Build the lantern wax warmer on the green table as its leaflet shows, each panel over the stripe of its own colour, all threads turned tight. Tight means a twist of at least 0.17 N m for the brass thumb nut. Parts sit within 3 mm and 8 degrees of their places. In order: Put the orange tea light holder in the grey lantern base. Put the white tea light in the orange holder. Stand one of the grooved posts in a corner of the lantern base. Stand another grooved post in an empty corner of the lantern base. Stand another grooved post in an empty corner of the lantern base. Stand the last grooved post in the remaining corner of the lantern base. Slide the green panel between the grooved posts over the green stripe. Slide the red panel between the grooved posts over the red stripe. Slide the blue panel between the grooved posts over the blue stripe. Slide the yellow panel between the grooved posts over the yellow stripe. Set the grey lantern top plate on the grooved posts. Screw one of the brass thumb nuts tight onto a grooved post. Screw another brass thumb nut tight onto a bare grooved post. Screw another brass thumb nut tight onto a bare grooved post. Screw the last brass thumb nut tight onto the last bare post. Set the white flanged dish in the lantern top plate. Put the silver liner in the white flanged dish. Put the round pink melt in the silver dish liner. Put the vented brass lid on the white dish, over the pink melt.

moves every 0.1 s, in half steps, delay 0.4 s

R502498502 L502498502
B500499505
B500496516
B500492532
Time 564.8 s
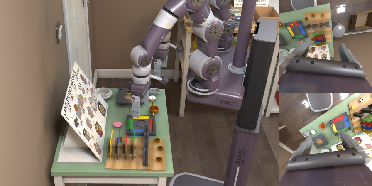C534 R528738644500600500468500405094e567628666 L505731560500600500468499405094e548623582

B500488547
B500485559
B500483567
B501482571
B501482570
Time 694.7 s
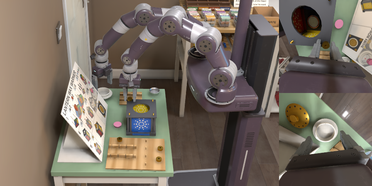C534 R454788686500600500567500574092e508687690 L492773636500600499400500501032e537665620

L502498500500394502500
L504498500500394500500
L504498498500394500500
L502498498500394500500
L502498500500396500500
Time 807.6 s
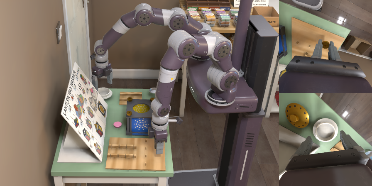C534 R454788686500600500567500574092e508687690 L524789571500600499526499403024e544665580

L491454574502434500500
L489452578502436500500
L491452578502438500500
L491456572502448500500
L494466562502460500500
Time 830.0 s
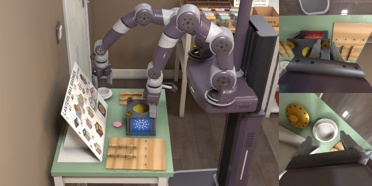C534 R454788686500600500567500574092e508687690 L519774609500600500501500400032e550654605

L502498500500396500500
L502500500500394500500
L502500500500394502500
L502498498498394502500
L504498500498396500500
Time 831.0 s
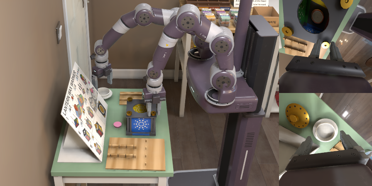C534 R454788686500600500567500574092e508687690 L519774609500600500595500530032e550654605

hold
L502500500498500500485
hold
L502498500
hold
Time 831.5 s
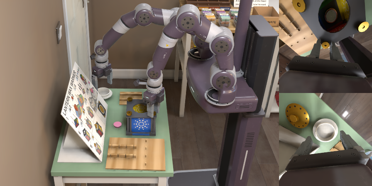C534 R454788686500600500567500574092e508687690 L519774609500600500564500577032e550654605

L502498500500508502500
L502498500502544502494
L502498500502584500500
L502498500500602500500
L502498500500604500500
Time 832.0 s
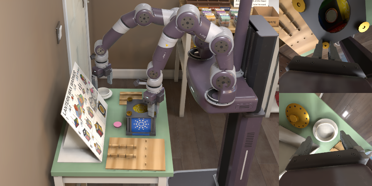C534 R454788686500600500567500574092e508687690 L519774609500600500565500576023e550654605

L502498500500606500500
L502498500502606500500
L502498500502606500500
L502498500500606500500
L502498500500604500500
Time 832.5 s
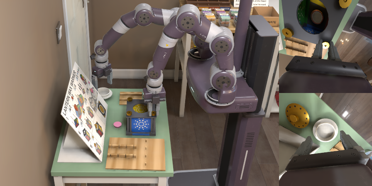C534 R454788686500600500567500574092e508687690 L519774609500600500600500497022e550654605

L502498500500606500500
L502498500500606500500
L502498500500606500500
L504498500500606498500
L504498500500606498500
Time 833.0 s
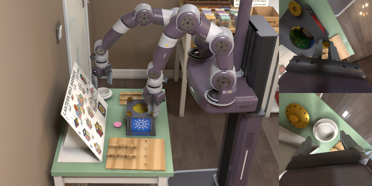C534 R454788686500600500567500574092e508687690 L519774609500600500553500415022e550654605

L504498498500606500500
L504498498502606500500
L502498498502606498500
L502498498500606498500
L502498498500604500500
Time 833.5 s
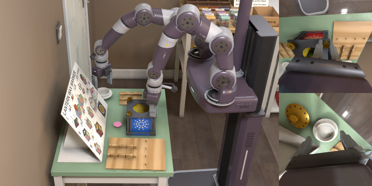C534 R454788686500600500567500574092e508687690 L519774609500600500459499409022e550654605

L502498498500606500500
L502498498500606500500
L502498498500606500500
L502498498502606500500
L502498498502606500500
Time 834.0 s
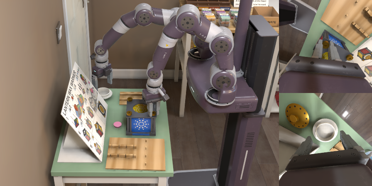C534 R454788687500600500567500574092e508687690 L519774609500600500401500483022e550654605

L502498498500606500500
L502498498500606500500
L502498498500606500500
L502498498500598500500
L502498498500562500500
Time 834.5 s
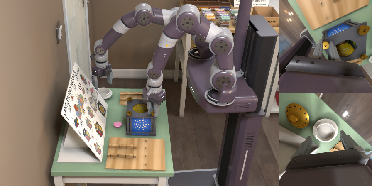C534 R454788686500600500567500574092e508687690 L519774609500600500431500573022e550654605

hold
hold
hold
L502498498500500500510
hold
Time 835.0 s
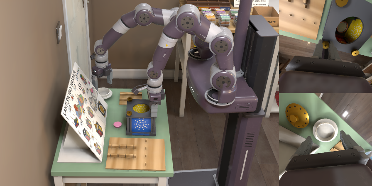C534 R454788686500600500567500574092e508687690 L519774609500600499491501600022e550654605

hold
hold
L502498500500476500500
L502498500500434500500
L502498500500406500500
L502500500500396500500
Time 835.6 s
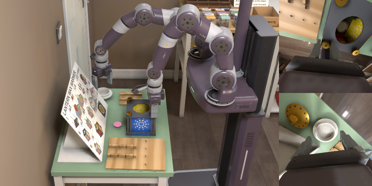C534 R454788686500600500567500574092e508687690 L519774609500600499491501600032e550654605

L502500500500394500500
L502498500498394500500
L502498500498394500500
L504498500500394500500
L504498500500394500500
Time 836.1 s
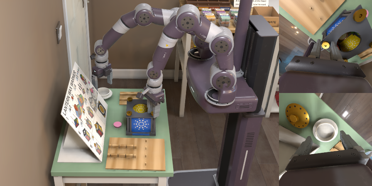C534 R454788686500600500567500574092e508687690 L519774609500600500436500577032e550654605

L502498500498394500500
L500500500498394500500
L502500500500394500500
L502498500500394500500
L502498500500394500500
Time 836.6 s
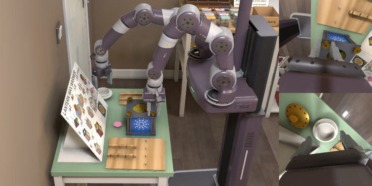C534 R454788686500600500567500574092e508687690 L520774609500600500401500489032e550654605

L502498500498394500500
L502500500498394500500
L502498500500394500500
L502498500500396502500
L502498498500394502500
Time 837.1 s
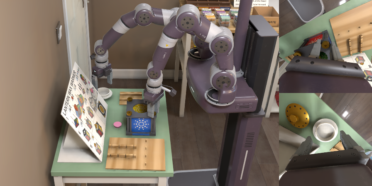C534 R454788686500600500567500574092e508687690 L519774609500600500463500407032e550654605

L502500500500394500500
L502498500500394500500
L502498500500394500500
L502498500500394500500
L502500500500394500500
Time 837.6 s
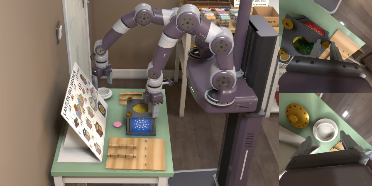C534 R454788686500600500567500574092e508687690 L519774609500600500557500417032e550654605

L502500500498394500500
L502498500498394500500
L502498500500396500500
L502498498500396502500
L504498498498418502500
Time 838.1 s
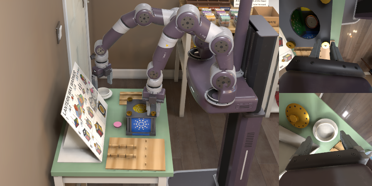C534 R454788686500600500567500574092e508687690 L519774609500600500600500501032e550654605

L502498500500458500500
hold
L502500500500500500500
L502500500498502500485
L502498500
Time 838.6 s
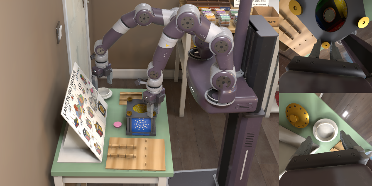C534 R454788686500600500567500574092e508687690 L520774609500600500565500576032e550654605

hold
hold
L502498500502524500500
L502498500502564500494
L502498500500592500500
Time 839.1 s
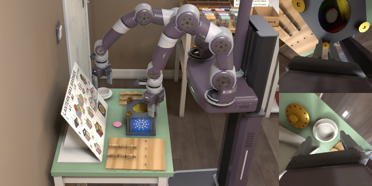C534 R454788686500600500567500574092e508687690 L519774609500600499564500577022e550654606

L502498500500602500500
L502498500502602500500
L502498500502602500500
L502498500502604500500
L502498500500604500500
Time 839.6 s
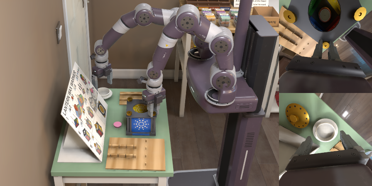C534 R454788686500600500567500574092e508687690 L519774609500600500589500546022e550654605

L502498500500604500500
L502498500502604500500
L502498500502602500500
L502498500500602500500
L502498500500604500500
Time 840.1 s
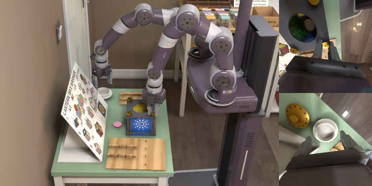C534 R454788686500600500567500574092e508687690 L519774609500600500584500445022e550654606

L502498500500604500500
L502498500502604500500
L502498500502602500500
L502498498500602500500
L502498498500604500500
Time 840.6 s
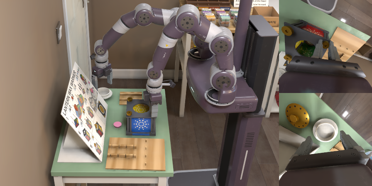C534 R454788686500600500567500574092e508687690 L519774609500600500503500400022e550654606

L502498498500604500500
L502498498500604500500
L502498498500602500500
L502498498500604498500
L502498498500580498500
